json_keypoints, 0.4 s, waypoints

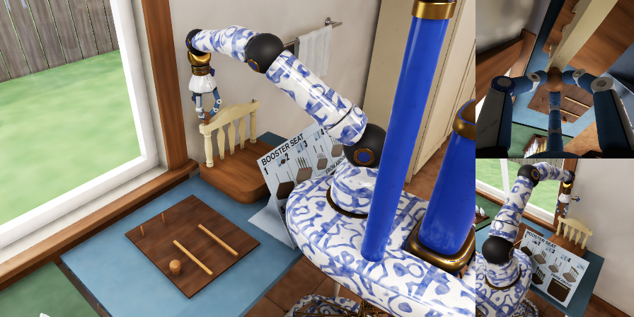R 642 11 282, 0 -3 -100, -100 6 0, 24, tips 0 -20 145, 17 10 146, -17 10 145. Base. Camera -248 779 867, 58 -60 -55, -73 -68 -3
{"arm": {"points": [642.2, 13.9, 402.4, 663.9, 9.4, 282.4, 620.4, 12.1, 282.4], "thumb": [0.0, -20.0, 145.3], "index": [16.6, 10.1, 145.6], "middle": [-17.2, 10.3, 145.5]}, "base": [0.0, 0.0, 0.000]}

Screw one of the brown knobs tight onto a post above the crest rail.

{"arm": {"points": [642.5, 12.7, 403.3, 665.2, 10.0, 283.3, 620.1, 9.0, 283.3], "thumb": [0.0, -21.1, 145.3], "index": [17.7, 11.2, 145.7], "middle": [-18.3, 11.2, 145.5]}, "base": [-0.1, 0.1, 0.000]}
